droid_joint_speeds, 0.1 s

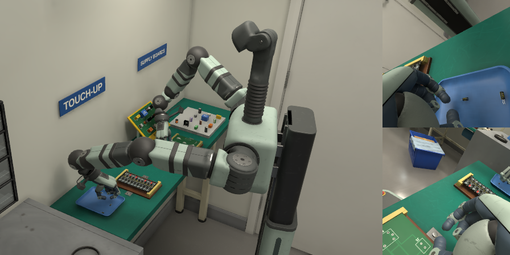R joints 127 25 -15 99 -40 -54 -81, 375 -265 59, -40 2 -92, 6 100 0, 4, tips 14 27 91, 15 51 92, 5 37 62, -8 34 55. L joints 97 -1 19 43 -13 -87 -132, 527 94 22, -1 2 -100, 90 43 0, 4, tips 14 -27 91, 15 -52 92, 5 -36 62, -8 -34 56. Torso joints 688. Base. Camera 89 1257 1049, 11 -86 -49, -98 -18 8

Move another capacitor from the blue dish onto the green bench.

[0.00, 0.00, 0.00, 0.00, 0.00, 0.00, 0.00, 0.94, 0.000, 0.000, 0.000, 0.000, 0.000, 0.000, 0.000, 0.000, 0.000, 0.000, 0.000, 0.000, 0.08, 0.07, -0.04, 0.21, -0.13, 0.13, -0.08, 0.95, 0.000, 0.000, 0.000, 0.000, 0.000, 0.000, 0.000, 0.000, 0.000, 0.000, 0.000, 0.000, 0.000, 0.000, 0.000, 0.00]
